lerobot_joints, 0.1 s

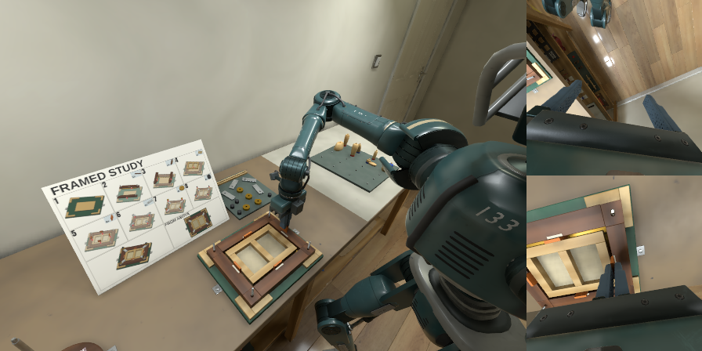R joints 101 57 -117 124 -95 73 114, 364 -228 883, -1 -1 -100, -75 -67 1, 4. L joints -20 123 29 124 119 -78 44, 349 290 1056, 0 0 -100, 0 100 0, 110. Torso joints 384. Base. Camera 482 296 1432, -6 -82 -57, -100 3 6
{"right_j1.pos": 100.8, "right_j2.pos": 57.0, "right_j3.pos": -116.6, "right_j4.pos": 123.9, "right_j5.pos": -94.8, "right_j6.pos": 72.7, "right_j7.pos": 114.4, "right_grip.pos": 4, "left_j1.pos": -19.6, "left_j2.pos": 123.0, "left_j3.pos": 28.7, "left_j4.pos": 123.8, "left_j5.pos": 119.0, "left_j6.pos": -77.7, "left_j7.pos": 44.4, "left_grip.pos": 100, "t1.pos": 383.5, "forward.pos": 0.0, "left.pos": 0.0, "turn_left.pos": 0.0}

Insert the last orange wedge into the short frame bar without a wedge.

{"right_j1.pos": 99.8, "right_j2.pos": 55.4, "right_j3.pos": -116.5, "right_j4.pos": 123.4, "right_j5.pos": -95.4, "right_j6.pos": 72.1, "right_j7.pos": 116.7, "right_grip.pos": 0, "left_j1.pos": -19.6, "left_j2.pos": 123.0, "left_j3.pos": 28.7, "left_j4.pos": 123.8, "left_j5.pos": 119.1, "left_j6.pos": -77.7, "left_j7.pos": 44.4, "left_grip.pos": 100, "t1.pos": 383.5, "forward.pos": 0.1, "left.pos": 0.0, "turn_left.pos": 0.0}
